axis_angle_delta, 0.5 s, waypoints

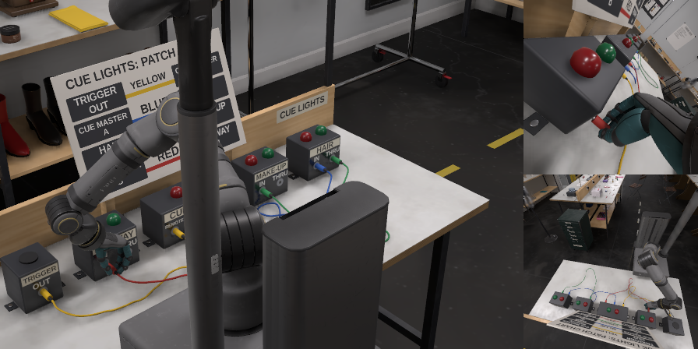R 426 42 45, 3 3 -100, -7 -100 -4, 7, tips 13 30 105, 18 51 106, 4 49 105. Base. Camera -838 736 1120, 64 -57 -51, -67 -75 0

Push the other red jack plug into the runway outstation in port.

position: -1.9 0.0 -0.1; rotation: 0.00 -0.05 1.00 2.8; gripper: 0.1; thumb: 0.0 0.6 -0.2; index: -0.1 -0.6 -0.1; middle: 0.0 -0.2 0.0
base: 0.0 0.0 0.0
